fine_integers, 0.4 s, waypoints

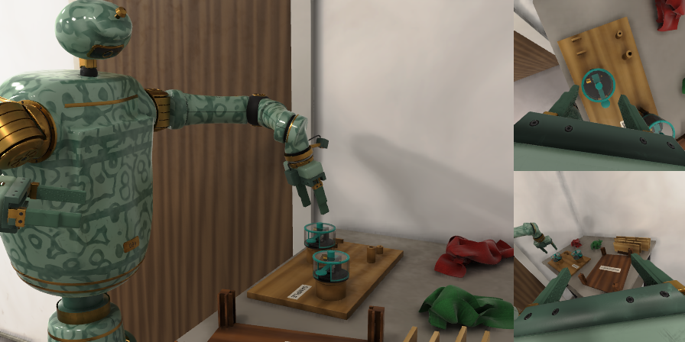R 318 -367 319, 79 57 -20, 58 -81 -4, 110. L 500 292 166, 21 24 -95, 76 -66 0, 72. Base. Camera 891 -1030 544, -37 90 -20, 93 38 -2
31840,-36696,31863,-20623,-6233,-16678,11000,49974,29198,16629,-27063,-12353,-4448,7237,0,0,0

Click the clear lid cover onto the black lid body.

31850,-36696,31851,-20627,-6232,-16674,11000,49627,28800,20306,-27050,-12345,-4413,7237,-2,11,1
